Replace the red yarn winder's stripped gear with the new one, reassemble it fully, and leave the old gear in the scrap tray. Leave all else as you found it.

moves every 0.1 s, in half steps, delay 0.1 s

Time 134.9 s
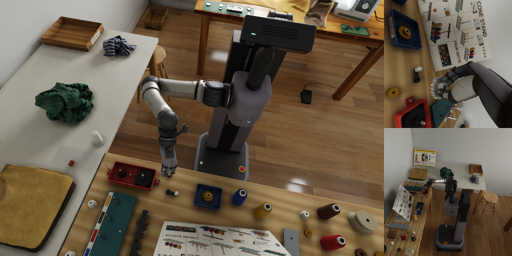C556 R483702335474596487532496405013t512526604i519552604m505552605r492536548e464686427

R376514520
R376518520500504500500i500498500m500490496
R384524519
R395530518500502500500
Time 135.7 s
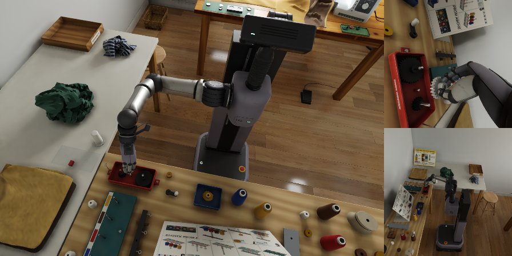C556 R447712341474596487529495404012t512527604i519551604m506552606r492536547e466691437

R498560499
R503554500
R503542500t499505499i500501500m500493497
R503530500t499504499i500502500r500499501
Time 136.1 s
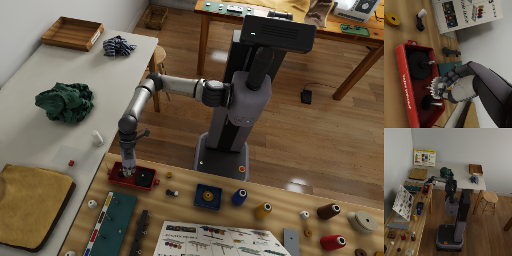C556 R446722341474596488528495404013t513526604i519552604m505552605r492537547e466692439

R503516500
Rm500494498
Rt499506499r500500501
hold
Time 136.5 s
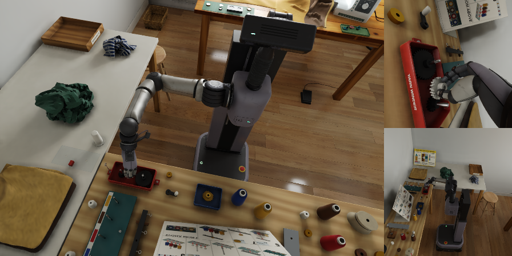C556 R446725341474596487528495404015t513525604i519554604m506551605r492536547e466692440

R500498500
hold
R501502498502500501500
R502506497503502500500
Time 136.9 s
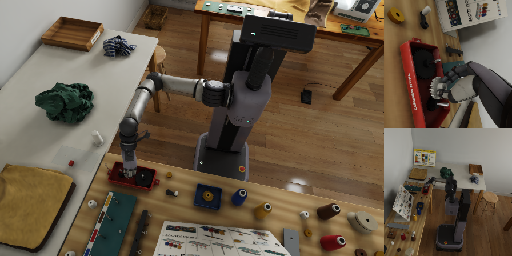C556 R446725341474596488528495404015t512525605i519554604m506551605r492536548e466692440

R501508496504502501500
R501508496504502501500
R501510498
R503512500
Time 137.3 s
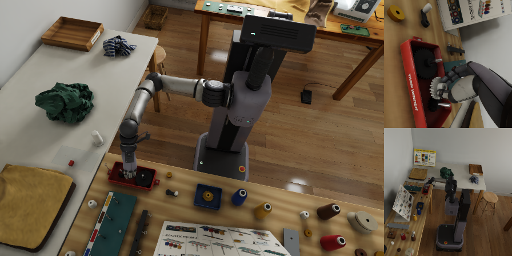C556 R446726341473596490527498404015t512525605i519554604m506551605r492536548e466691439

R503512500
R501512498
R501512498
R501512498
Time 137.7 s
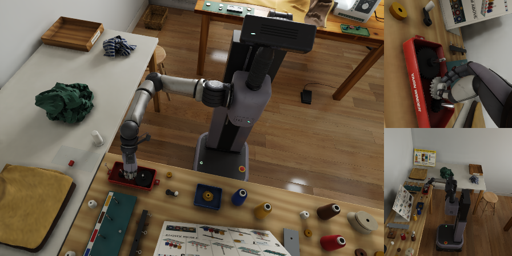C556 R446729341473596490527498404015t512525605i519554604m506551605r492536548e466691439

R503512500
R503514500t501507498
R500514500
R500512500
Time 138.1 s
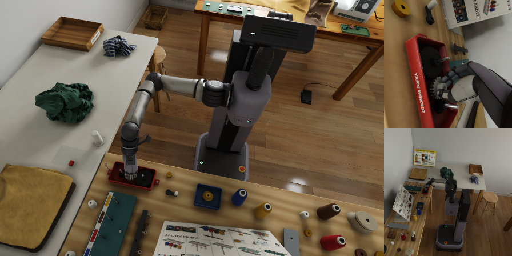C556 R446731341473596490527498404015t513525605i519554604m506551605r492536548e466692439

R500508500
hold
Rt499507498i500499500m499494497
Rt499509498m499493497
R501500498t500510497i500498500m499492497r500500499
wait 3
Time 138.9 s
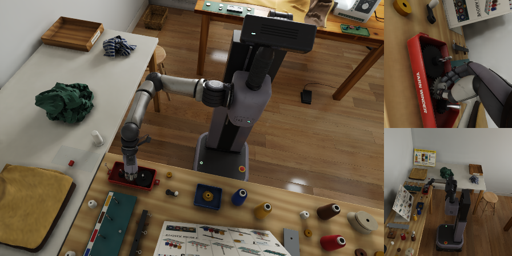C556 R446732341473596490527498404014t513526604i519553604m505551605r492536547e466692439

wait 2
R501500498500502500500t500505499i500499500m500496499
Rt500501500i500501500m500499500
Rt500498500i500502500m500501500
R501498498t500497500i500504500m500503500
R503484500t500496499i500505500m500504499
